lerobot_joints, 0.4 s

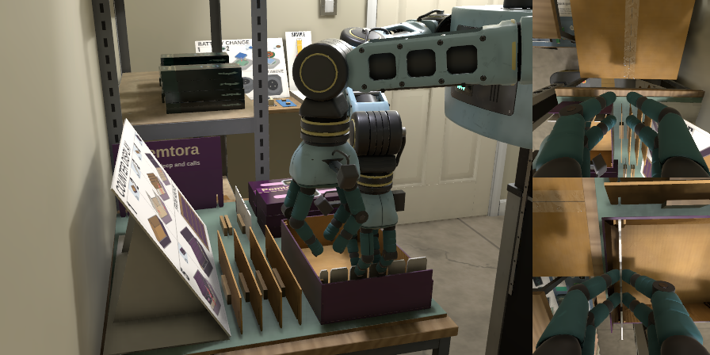R joints 89 -22 -108 57 -80 75 -11, 409 172 95, 0 0 -100, -3 -100 0, 0, tips 19 -7 130, 19 6 131, -19 7 131, -19 -7 131. L joints 110 50 -113 88 -77 83 33, 528 282 211, 0 0 -100, 100 -2 0, 13, tips 19 14 131, 19 -15 131, -19 -15 131, -19 14 131. Torso joints 737. Base. Camera 750 890 525, -22 -92 -34, -97 24 -2
{"right_j1.pos": 89.3, "right_j2.pos": -21.6, "right_j3.pos": -108.3, "right_j4.pos": 56.9, "right_j5.pos": -80.5, "right_j6.pos": 74.8, "right_j7.pos": -11.0, "right_grip.pos": 0, "right_thumb_x.pos": 18.6, "right_thumb_y.pos": -7.0, "right_thumb_z.pos": 130.3, "right_index_x.pos": 18.6, "right_index_y.pos": 6.3, "right_index_z.pos": 130.7, "right_middle_x.pos": -18.6, "right_middle_y.pos": 6.6, "right_middle_z.pos": 130.9, "right_ring_x.pos": -18.6, "right_ring_y.pos": -6.6, "right_ring_z.pos": 130.8, "left_j1.pos": 109.9, "left_j2.pos": 49.6, "left_j3.pos": -112.8, "left_j4.pos": 87.5, "left_j5.pos": -77.2, "left_j6.pos": 83.4, "left_j7.pos": 33.5, "left_grip.pos": 11, "left_thumb_x.pos": 18.6, "left_thumb_y.pos": 14.4, "left_thumb_z.pos": 131.1, "left_index_x.pos": 18.6, "left_index_y.pos": -14.5, "left_index_z.pos": 130.9, "left_middle_x.pos": -18.6, "left_middle_y.pos": -14.5, "left_middle_z.pos": 130.9, "left_ring_x.pos": -18.6, "left_ring_y.pos": 14.5, "left_ring_z.pos": 130.9, "t1.pos": 736.9, "forward.pos": 0.0, "left.pos": 0.0, "turn_left.pos": 0.0}

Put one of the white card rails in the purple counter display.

{"right_j1.pos": 93.1, "right_j2.pos": -20.1, "right_j3.pos": -105.4, "right_j4.pos": 59.6, "right_j5.pos": -79.0, "right_j6.pos": 77.5, "right_j7.pos": -10.2, "right_grip.pos": 7, "right_thumb_x.pos": 18.6, "right_thumb_y.pos": -13.1, "right_thumb_z.pos": 130.5, "right_index_x.pos": 18.6, "right_index_y.pos": 12.5, "right_index_z.pos": 130.9, "right_middle_x.pos": -18.6, "right_middle_y.pos": 12.5, "right_middle_z.pos": 131.2, "right_ring_x.pos": -18.6, "right_ring_y.pos": -13.0, "right_ring_z.pos": 131.2, "left_j1.pos": 109.9, "left_j2.pos": 49.6, "left_j3.pos": -112.8, "left_j4.pos": 87.6, "left_j5.pos": -77.2, "left_j6.pos": 83.4, "left_j7.pos": 33.5, "left_grip.pos": 11, "left_thumb_x.pos": 18.6, "left_thumb_y.pos": 15.1, "left_thumb_z.pos": 131.1, "left_index_x.pos": 18.6, "left_index_y.pos": -14.4, "left_index_z.pos": 131.0, "left_middle_x.pos": -18.6, "left_middle_y.pos": -14.4, "left_middle_z.pos": 130.9, "left_ring_x.pos": -18.6, "left_ring_y.pos": 14.9, "left_ring_z.pos": 130.7, "t1.pos": 736.9, "forward.pos": -0.1, "left.pos": 0.1, "turn_left.pos": 0.0}
